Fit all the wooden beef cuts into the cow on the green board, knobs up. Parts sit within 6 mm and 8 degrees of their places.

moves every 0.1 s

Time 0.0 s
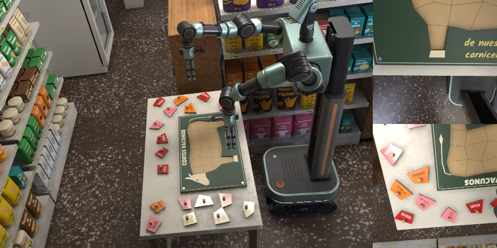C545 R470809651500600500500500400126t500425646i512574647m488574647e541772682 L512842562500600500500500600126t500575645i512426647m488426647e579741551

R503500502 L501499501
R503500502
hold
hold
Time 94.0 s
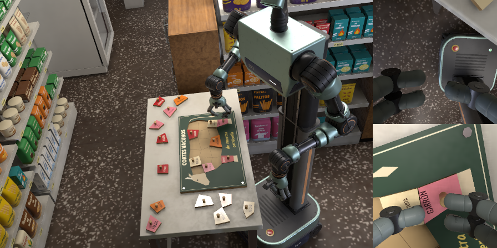C545 R503879633508600500597493477017t500482629i512517631m488517631e548786683 L558873497500600500447500585018t500518629i512483631m488483631e626806536

R464499526500510501500
R457500531501513501500
R455499534501513501500
R457499534501513501500
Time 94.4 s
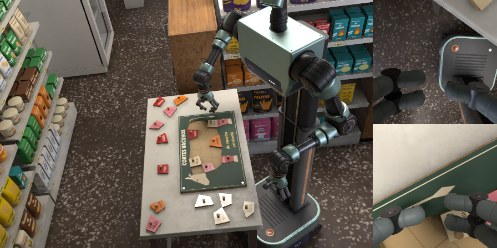C545 R484878648507600500591494459018t500482629i512517631m488517631e526775694 L557873497500600500447500585018t500518629i512483631m488483631e626806536

R457499535501513502500
R458499535500513502500
R459499536500513502500
R459499537501513502500
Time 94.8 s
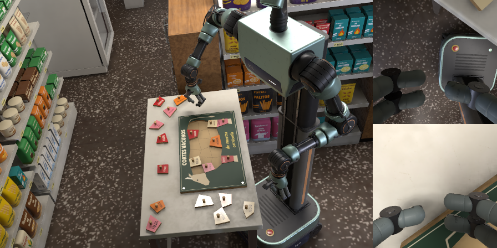C545 R469878662505600500583496444018t500482629i512517631m488517631e510764697 L558873497500600500447500585018t500518629i512483631m488483631e626806536

R460499537501513502500
R460499538500513503500
R463499538500512503500
R464500538501512502500
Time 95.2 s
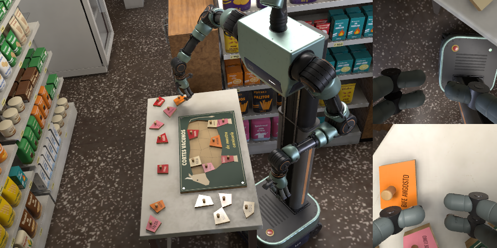C545 R451878681501600500570499428018t500482629i512517631m488517631e504762696 L558873497500600500447500585018t500518629i512483631m488483631e626806536

R469502533501511502500
R477504525500509502500
R487505515500505501500
R496504505
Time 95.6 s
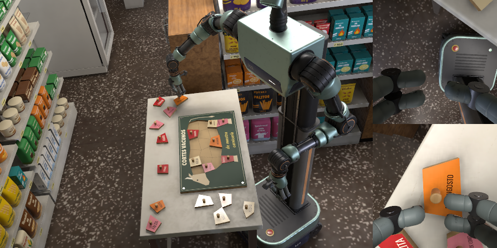C545 R442880690500600499562499421018t500482629i512517631m488517631e503770692 L557873497500600500447500585018t500518629i512483631m488483631e626806536

R500502501
hold
hold
hold
R501505499501500500500
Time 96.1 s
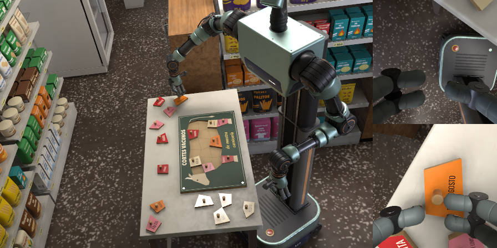C545 R442881690500600500562500421018t500482629i512517631m488517631e503771691 L558873497500600500447500585018t500518629i512483631m488483631e626806536

R502512499t500501500i500499499
R502516500t500503499i500498499m500498499
R501516500t500504501i500497500m500497500
R501512499t500502500i500499500m500499500
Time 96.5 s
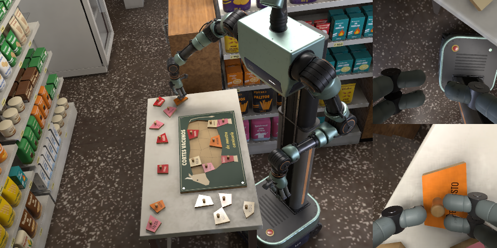C545 R443887691500600500562500421014t500484629i512515630m488515630e504779687 L558873497500600500447500585018t500518629i512483631m488483631e626806536

R501507499t500501500i500499500m500499500
hold
R501500499i500499500m500499500
hold
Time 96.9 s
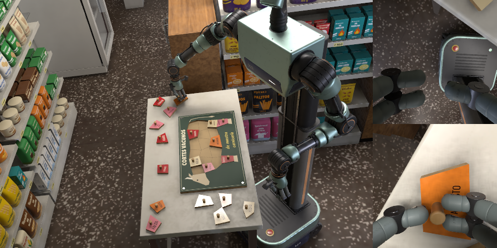C545 R443890690500600500562500421012t500485629i512514630m488514630e504781685 L558873497500600500447500585018t500518629i512483631m488483631e626806536

Rt500501500
Rt500504500i500495500m500495500
Rt500504500
Rt500504501i500495500m500495500
Rt500503501i500495500m500495500
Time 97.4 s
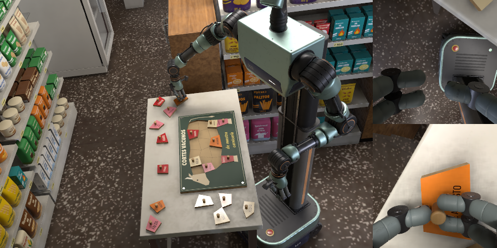C545 R443889690500600500562500421003t500489629i512510631m488510631e504781685 L558873497500600500447500585018t500518629i512483631m488483631e626806536

Rt500499500i500499500m500500501
Rt500500499i500499499m500499499
Rm500500499
R501496500t500503499i500498499m500498499
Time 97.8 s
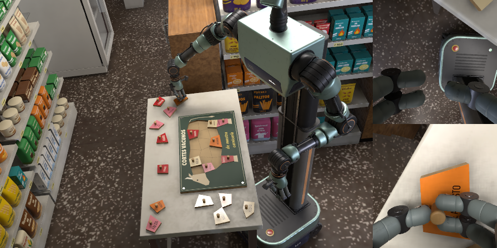C545 R443889690500600500562500421003t500488629i512509630m488509630e504781685 L558873497500600500447500585018t500518629i512483631m488483631e626806536

R501490500
R501482498
R502474494500499500500
R505472484500495500500t500501499
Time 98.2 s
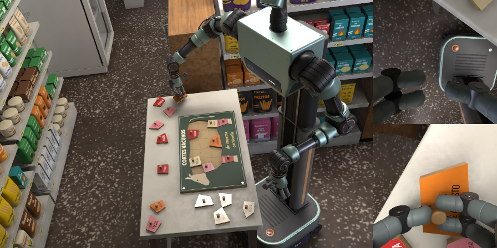C545 R443881689500600501563501422002t500490629i512509631m488508631e504774690 L557873497500600500447500585018t500518629i512483631m488483631e626806536

R509477470500491499500
R511485459500488499500
R513492452500485499500
R514497449499484499500
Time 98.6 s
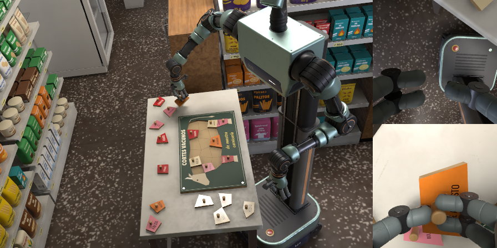C545 R447876671501600501576500436002t500489629i512509631m488508631e503767694 L558873497500600500447500585018t500518629i512483631m488483631e626806536

R514499449499484498500
R514499448499484498500
R514499447499484499500
R514499448499484499500
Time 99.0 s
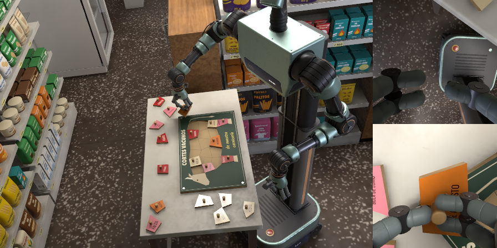C545 R452876649503600500589497455002t500489629i512509631m488508631e509779688 L558873497500600500447500585018t500518629i512483631m488483631e626806536

R514499448500484499500
R513499449500484499500
R514499448499484499500
R514499448499484499500
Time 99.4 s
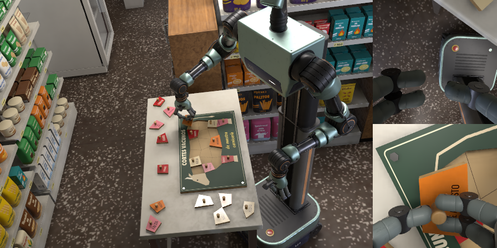C545 R456876628504600500597496477002t500489629i512509631m488508631e515796674 L558873497500600500447500585018t500518629i512483631m488483631e626806536

R514499448499484499500
R514499448499484499500
R514499450499485499500
R513499452499486499500
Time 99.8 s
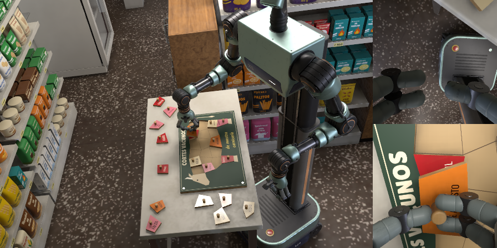C545 R461876606506600500600494500002t500489629i512509631m488508631e522809653 L558873497500600500447500585018t500518629i512483631m488483631e626806536

R511500460500488499500
R508505472500491499500
R505512485499495499500
R503516495499498500500
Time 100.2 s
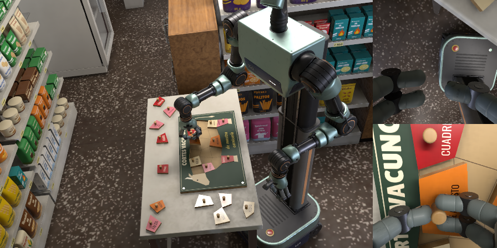C545 R463880595507600500599493511002t500489629i512509631m488508631e525813638 L558873496500600500447500585018t500518629i512483631m488483631e626806536

R501515500
R501510501
R501505501500500500500
R500500500
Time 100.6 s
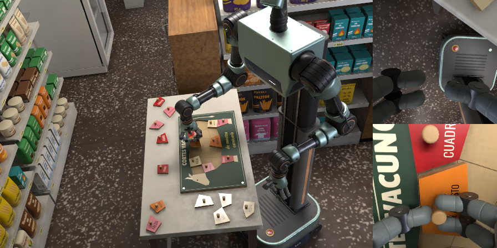C545 R463884596507600500599493511002t500489629i512509631m488508631e526813637 L558873497500600500447500585018t500518629i512483631m488483631e626806536

hold
hold
R500501500500501499500
R499502500501501498500
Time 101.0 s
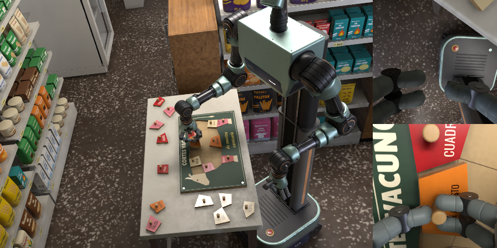C545 R463884595508600500599492510002t500489629i512509631m488508631e525813637 L558873497500600500447500585018t500518629i512483631m488483631e626806536

R499503500
R500504500500500499500
R501505501
R500505502
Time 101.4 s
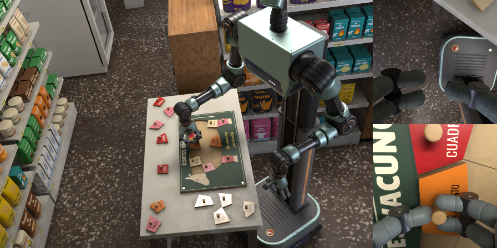C545 R463886595509600501599491510002t500489629i512509631m488508631e524813636 L558873496500600500447500585018t500518629i512483631m488483631e626806536

R499505502
R499503501
R500502500
R500502500
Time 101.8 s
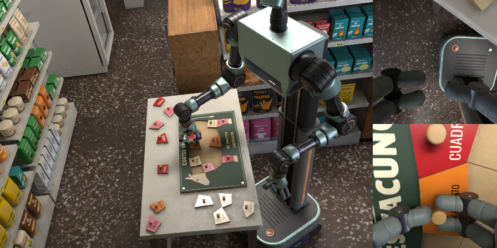C545 R462888596509600501599491510002t500489629i512509631m488508631e523813636 L558873497500600500447500585018t500518629i512483631m488483631e626806536

Rt500501500i500499500m500499500
Rt500499500i500501500m500501500
Rt500497500i500502500m500502500
Rt500496500i500504500m500504500
Rt500496500i500504500m500504500
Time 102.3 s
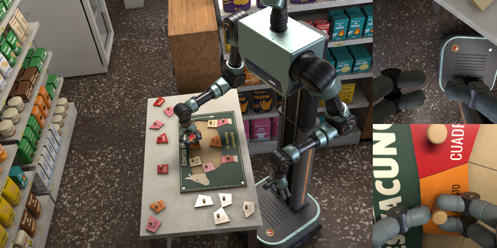C545 R462888596509600501599491510006t500487629i512511631m488510631e523813636 L558873497500600500447500585018t500518629i512483631m488483631e626806536

Ri500504500m500504500
Rt500499500
Rm500502500
hold
hold
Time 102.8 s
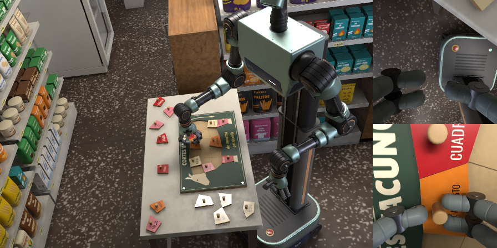C545 R462888596509600501599491510013t500485629i512514631m488514631e523813636 L558873497500600500447500585018t500518629i512483631m488483631e626806536

hold
R501491501t500497501i500502500m500503500
R501483501
R500477501m500502500
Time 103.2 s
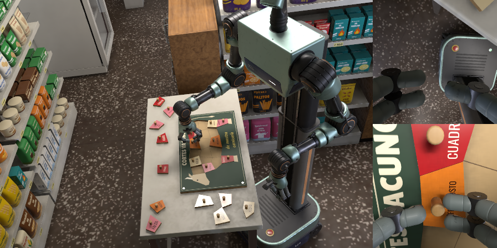C545 R462884596509600501599491510017t500482630i512516631m488517631e523813637 L558873496500600500447500585018t500518629i512483631m488483631e626806536

R499477504500502500500t500499500
R495483511500506500500
R491493520501510500500
R486498528501514500500
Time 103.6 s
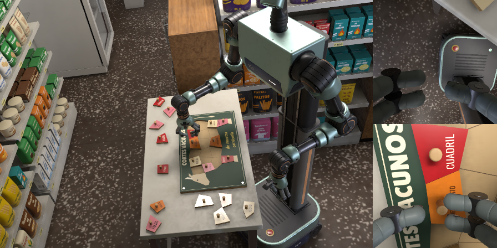C545 R460878602509600501600491500017t500482630i512516631m488517631e521812643 L558873496500600500447500585018t500518629i512483631m488483631e626806536

R482500534501517501500
R481500537501519501500
R482499536501519501500
R482499536501519501500
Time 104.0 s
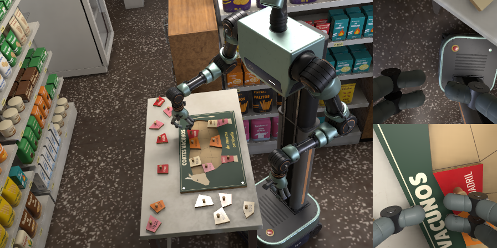C545 R452878617508600500596492473017t500482630i512516631m488517631e515806656 L557873497500600500447500585018t500518629i512483631m488483631e626806536

R482499536501519501500
R481499536501519501500
R481499537501519501500
R482499536501519501500
